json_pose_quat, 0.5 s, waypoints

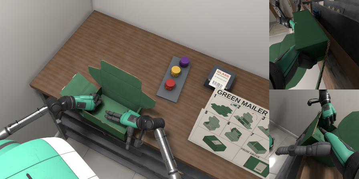R 463 24 2, 3 16 -99, 5 99 16, 96, tips 104 -14 77, 27 146 94, 4 156 100, -9 36 87, -17 37 77. L 521 210 42, 87 2 -49, -3 100 -1, 0, tips 12 -39 124, 25 -49 125, 7 -51 124, -10 -43 56, -22 -41 51. Base. Camera 39 -180 1124, 48 19 -85, 45 -89 5
{"right": {"position": [0.463, 0.024, 0.002], "rotation": [0.015, 0.025, 0.997, 0.078], "gripper": 0.096, "thumb": [0.104, -0.014, 0.077], "index": [0.027, 0.146, 0.094], "middle": [0.004, 0.156, 0.100], "ring": [-0.009, 0.036, 0.087], "little": [-0.017, 0.037, 0.077]}, "left": {"position": [0.521, 0.210, 0.042], "rotation": [0.503, -0.016, 0.864, 0.003], "gripper": 0.000, "thumb": [0.012, -0.039, 0.124], "index": [0.025, -0.049, 0.125], "middle": [0.007, -0.051, 0.124], "ring": [-0.010, -0.043, 0.056], "little": [-0.022, -0.041, 0.051]}, "base": [0.000, 0.000, 0.000]}

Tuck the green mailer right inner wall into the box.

{"right": {"position": [0.476, 0.031, -0.010], "rotation": [0.015, 0.073, 0.987, 0.143], "thumb": [0.104, -0.012, 0.079], "middle": [0.004, 0.157, 0.098], "ring": [-0.009, 0.025, 0.076], "little": [-0.016, 0.030, 0.071]}, "left": {"position": [0.522, 0.213, 0.031], "rotation": [0.513, -0.012, 0.858, 0.003], "thumb": [0.019, -0.067, 0.110], "index": [0.019, -0.034, 0.118], "middle": [0.005, -0.041, 0.118], "ring": [-0.011, -0.043, 0.056]}, "base": [0.000, 0.000, 0.001]}
